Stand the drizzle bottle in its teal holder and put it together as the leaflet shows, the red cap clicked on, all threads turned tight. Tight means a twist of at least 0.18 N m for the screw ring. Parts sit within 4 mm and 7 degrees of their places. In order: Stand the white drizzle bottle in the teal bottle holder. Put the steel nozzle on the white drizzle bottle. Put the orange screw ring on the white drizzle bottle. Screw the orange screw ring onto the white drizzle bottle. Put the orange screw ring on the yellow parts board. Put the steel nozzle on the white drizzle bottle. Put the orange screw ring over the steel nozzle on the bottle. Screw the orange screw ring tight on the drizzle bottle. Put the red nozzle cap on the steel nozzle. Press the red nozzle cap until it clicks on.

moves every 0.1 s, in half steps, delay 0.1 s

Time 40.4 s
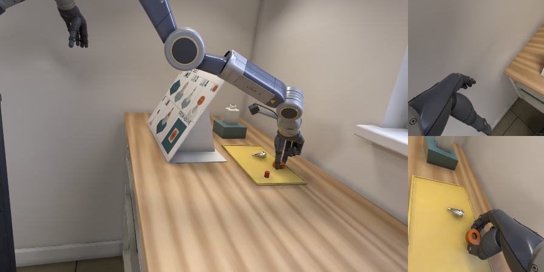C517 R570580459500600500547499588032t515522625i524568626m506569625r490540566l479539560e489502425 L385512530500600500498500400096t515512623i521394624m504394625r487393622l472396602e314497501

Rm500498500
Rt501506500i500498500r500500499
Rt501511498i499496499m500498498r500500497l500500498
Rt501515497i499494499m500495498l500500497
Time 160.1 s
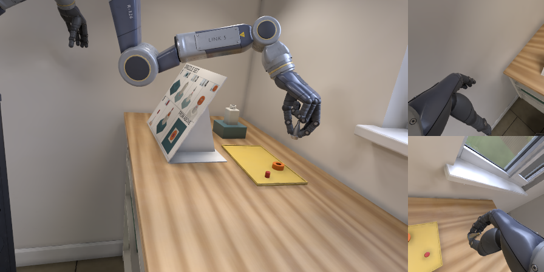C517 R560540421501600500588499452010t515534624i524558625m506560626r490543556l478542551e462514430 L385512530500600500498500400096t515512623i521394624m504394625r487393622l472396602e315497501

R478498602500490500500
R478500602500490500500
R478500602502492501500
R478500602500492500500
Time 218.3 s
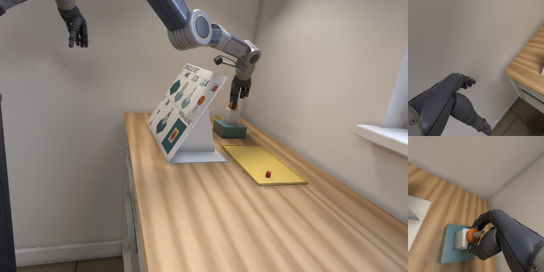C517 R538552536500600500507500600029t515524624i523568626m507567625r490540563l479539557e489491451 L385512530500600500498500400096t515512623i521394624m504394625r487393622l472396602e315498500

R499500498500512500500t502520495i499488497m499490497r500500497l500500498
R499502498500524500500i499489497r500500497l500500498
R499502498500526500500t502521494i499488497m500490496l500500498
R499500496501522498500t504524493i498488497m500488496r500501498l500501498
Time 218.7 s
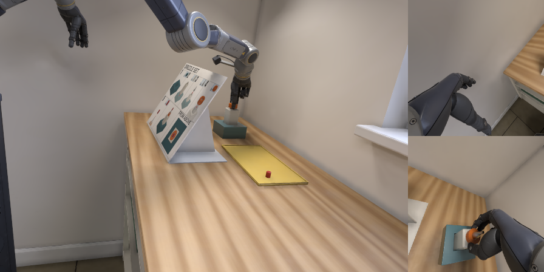C517 R538552536499600500517500599028t514524624i524567625m506566625r490540559l479540554e488493450 L385512530500600500498500400096t515512623i521394624m504394625r487393622l472396602e315498500

R501502496500528500500t505527492i498486496m500487495
R501502498500538500500t506528491m499486494r500501499l500501499
R501500498500530500500t508528491r499501499l500501499
R501500498500514500500t510529491
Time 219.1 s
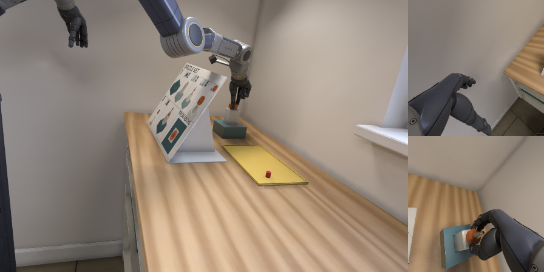C517 R537553536500600501538500593027t510524624i525566625m507566625r490541557l478541552e485497448 L385512530500600500498500400096t515512623i521394624m504394625r487393622l472396602e315498500

hold
Rt512528491r500501499
Rt513530490i496486496
R501500498500516500500t513531489i496485495m500486494r500501499
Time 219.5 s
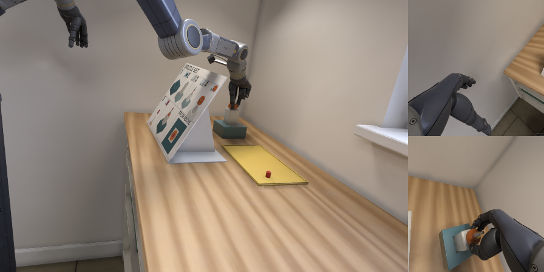C517 R537553536500600501543500590026t510524624i525566625m505565625r490542556l478542551e484498447 L385512530500600500498500400096t515512623i521394624m504394625r487393622l472396602e315498500

R501500498500534500500t513531489
R501500498501530498500
hold
Rt515531489
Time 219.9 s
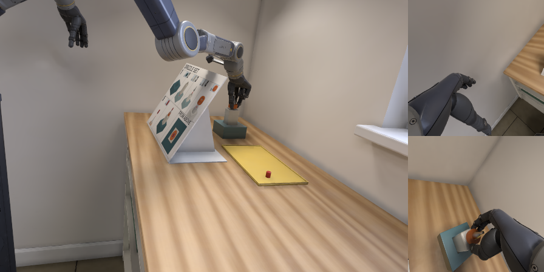C517 R537553536500600501557499582026t509525624i524566625m506565625r490543556l478542551e482499447 L385512530500600500498500400096t515512623i521394624m504394625r487393622l472396602e315498500

hold
Rt513527491i497487496m499488495
R502500499500504500500t506512498i499494499m500495499
Rt500499500i500501500m500501500
Rt500498500i500502500m500502500
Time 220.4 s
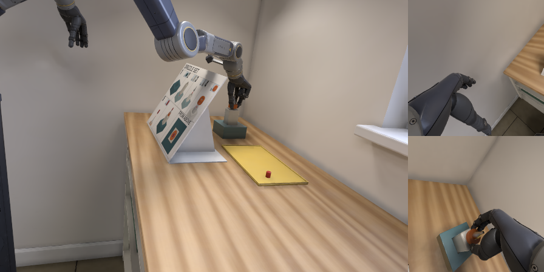C517 R538553536500600501558499581027t509524624i525566625m506566625r490543556l478542551e482499447 L385512530500600500498500400096t515512623i521394624m504394625r487393622l472396602e315498500

Rt501497500i500503500m500503500
Rt501497500i500504500m500504500
Rt503494500i499507500m500508500r500500503l500499503
Rt504496500i499506500r500499504
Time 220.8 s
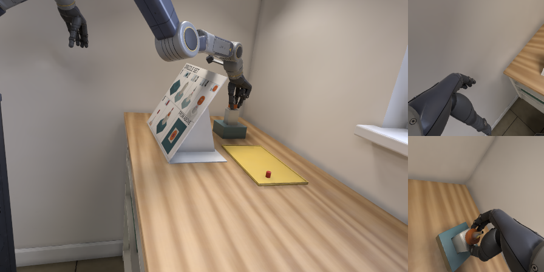C517 R538553536500600501559499581034t509521624i525569625m506569625r490543556l478542551e482499447 L385512530500600500498500400096t515512623i521394624m504394625r487393622l472396602e315498500

Rt504498500r500498507l501498506
hold
Rt502499500i500503500m500503500r500500503l500500503
R499488498t501496501i500505500m500505500r500500502l500500502
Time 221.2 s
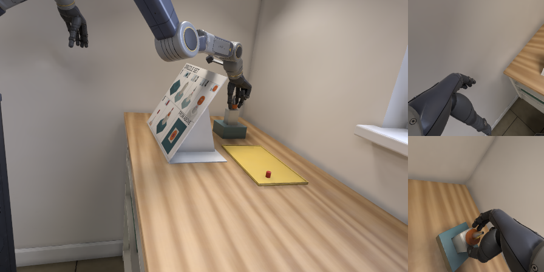C517 R538553536500600501559499581043t514517624i524575625m506575625r490541563l479539557e482499447 L385512530500600500498500400096t515512623i521394624m504394625r487393622l472396602e315498500

R499476498r500500502
R499466498
R499460498r500500502l501500501
R499456498
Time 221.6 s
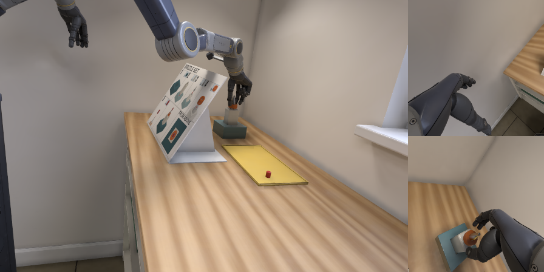C517 R538549536500600501559499581052t514513625i524580625m506580625r490541565l478539559e482499447 L385512530500600500498500400096t515512623i521394624m504394625r487393622l472396602e315498500

R499456496t501504500i500497500m500498500
R510470484t500511500i500490500m500490500
R523486467t501507499i499497500m500497500r500500499
R535502451t500501500i500498500m500499500r500499500
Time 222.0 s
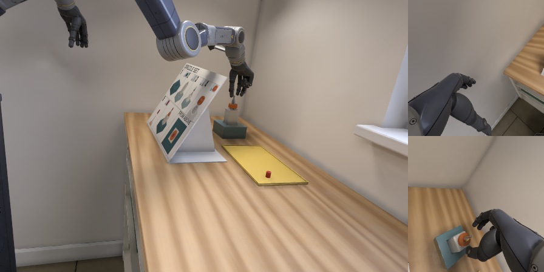C517 R539540535500600501559499581044t515517625i524576626m506577625r490541566l479539559e483499446 L385512530500600500498500400096t515512623i521394624m504394625r487393622l472396602e315498500

R547514440499498502500t500501500i500498500m500499500
R556520430t501513497i500491498m500492498r500500498l500500499e519500468
R560522423500496500500t500504500i500496500m500495500r500501500l500499500
R562524419t500506499i500497500m500498500r500500499l500500499
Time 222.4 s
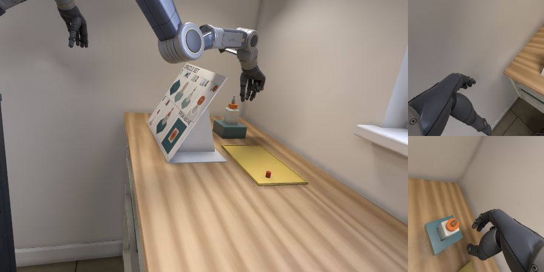C517 R549543522500600500558500581033t515524624i524571625m506572625r490540566l479539559e486500440 L385512530500600500498500400096t515512623i521394624m504394625r487393622l472396602e315498500

R562524421500496500500t499496501i500501501r500500501l500500501
R561524419i500501500
R559522418501496498500m500500501
R546524413501496498500
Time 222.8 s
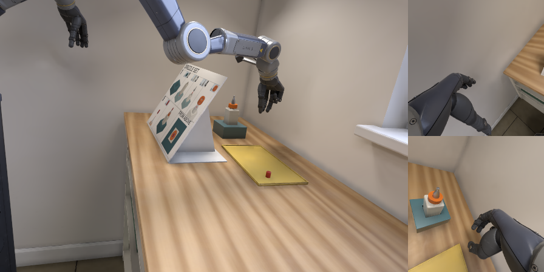C517 R563548505499600500556500583029t515525624i524569625m506570625r490540566l479539560e490499433 L385512530500600500498500400096t515512623i521394624m504394625r487393622l472396602e315498500

R531526407498496499500
R509528403498496499500
R491524400500496500500
R474524400500496500500
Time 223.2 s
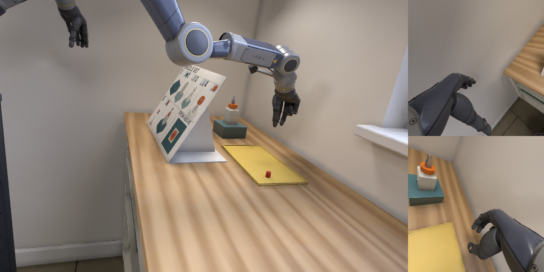C517 R570554484500600500553500585031t515524624i524570625m506570626r490540566l479539560e490501426 L385512530500600500498500400096t515512623i521394624m504394625r487393622l472396602e315498500

R468524403500496500500
R465524404500496500500
R467524405500496500500
R468524409
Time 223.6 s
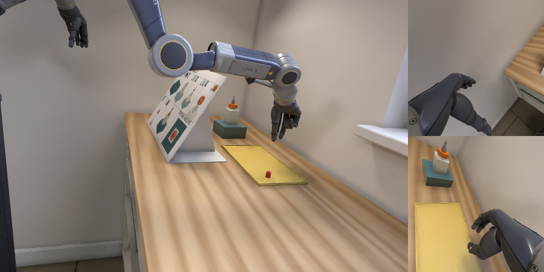C517 R564560463500600501550499586031t515524624i524570625m506570626r490540566l479539560e480508417 L385512530500600500498500400096t515512623i521394624m504394625r487393622l472396602e315498500

R469524413499496502500
R474522425
R479522439498498499500
R483524454
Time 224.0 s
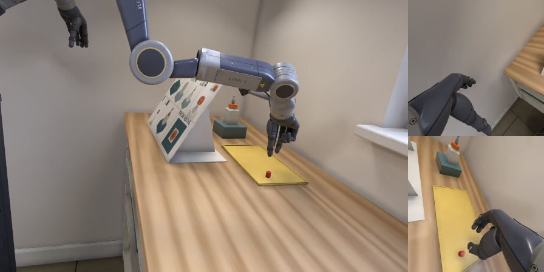C517 R557566442500600501548500588031t515524624i524570625m506570626r490540566l479539560e471512411 L385512530500600500498500400096t515512623i521394624m504394625r487393622l472396602e315498500

R489524472
R495520486
R499516496
R499510498
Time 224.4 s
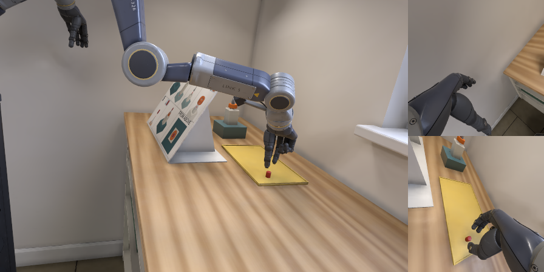C517 R555571437500600500548500588031t515524624i524570625m506570626r490540566l479539560e470513411 L385512530500600500498500400096t515512623i521394624m504394625r487393622l472396602e315498500

R498506499
hold
hold
hold
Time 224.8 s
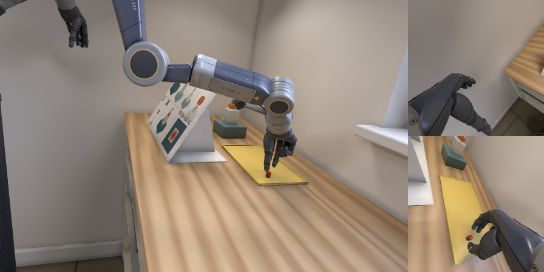C517 R555573437500600500548500588031t515524624i524570625m506570626r490540566l479539560e470512411 L385512530500600500498500400096t515512623i521394624m504394625r487393622l472396602e315498500

hold
hold
R496498499
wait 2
R498498499
hold
R500504500m500499499e504498493
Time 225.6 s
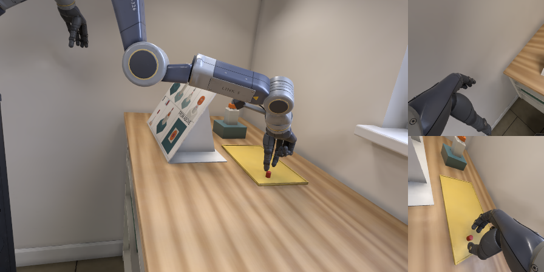C517 R555573437500600500548500588031t515524624i524570625m506570626r490540566l479539560e470513411 L385512530500600500498500400096t515512623i521394624m504394625r487393622l472396602e315498500

R502520499t501505499i500498500m500497499r500500499l500500499
R505530495t501500500i500499500m500499500r499500500l501500500
R503528497t500505500i500498500m500498500r500500499l500500499
R501520498t500509498i499496499m500496499r500500497l500500498
